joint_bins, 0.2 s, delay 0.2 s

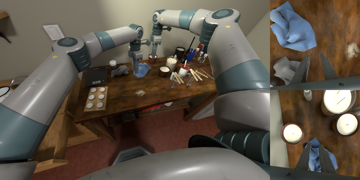R joints 105 31 -115 56 -70 84 -57, 774 -344 267, 0 0 -100, -98 20 0, 25. L joints 95 -12 -95 51 97 -89 -19, 672 -161 230, -1 1 -100, -99 -15 1, 34. Torso joints 705. Base. Head -14 50. Camera 132 -22 672, 61 -16 -77, -25 -97 0

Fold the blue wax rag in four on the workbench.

128 128 128 128 128 128 128 49 127 124 129 119 127 128 124 69 128 128 128 128 128 128
